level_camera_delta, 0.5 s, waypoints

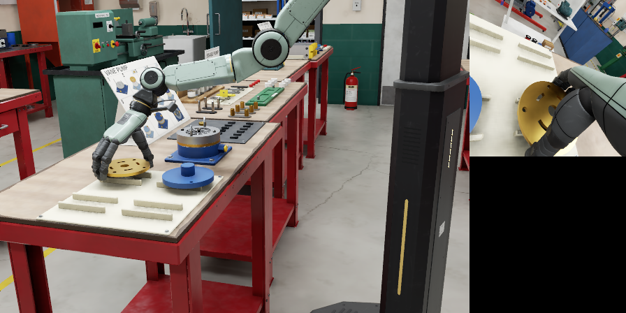R -313 458 1348, -1 100 0, -73 -1 -68, 115, tips 20 -17 145, 27 135 143, 5 133 146, -17 129 144. Base. Camera 490, -1 30 95, 100 2 0

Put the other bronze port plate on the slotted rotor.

R503483504500503500500t497529504i500486504m500489502r501494501
